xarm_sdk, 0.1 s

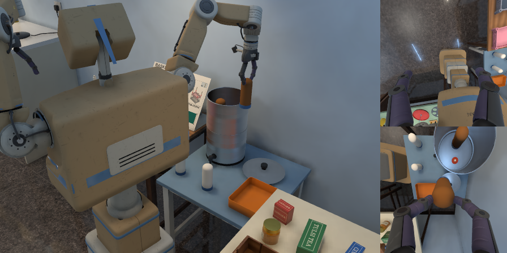R 57 -697 504, 1 -1 -100, 15 -99 1, 37, tips 0 -28 145, 0 26 146. L 378 156 660, 0 0 -100, 0 -100 0, 126, tips 0 75 146, 0 -74 147. Base. Camera -886 450 1145, 65 -56 -51, -65 -76 0
right.set_servo_cartesian([56.8, -696.6, 504.1, 179.6, -0.4, 8.7])
right.set_gripper_position(250)
right.move_thumb(0.0, -27.5, 145.2)
right.move_index(0.0, 26.2, 145.8)
left.set_servo_cartesian([378.4, 156.0, 659.5, -179.9, 0.1, -0.1])
left.set_gripper_position(850)
left.move_thumb(0.0, 74.5, 146.0)
left.move_index(0.0, -74.1, 146.5)
base.move(0.0, 0.0, 0.0)

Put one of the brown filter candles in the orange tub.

right.set_servo_cartesian([1.7, -670.4, 476.7, 180.0, 0.0, -0.8])
right.set_gripper_position(149)
right.move_thumb(0.0, -1.3, 134.3)
right.move_index(0.0, -13.9, 126.8)
left.set_servo_cartesian([378.1, 155.9, 659.6, -179.9, 0.0, -0.1])
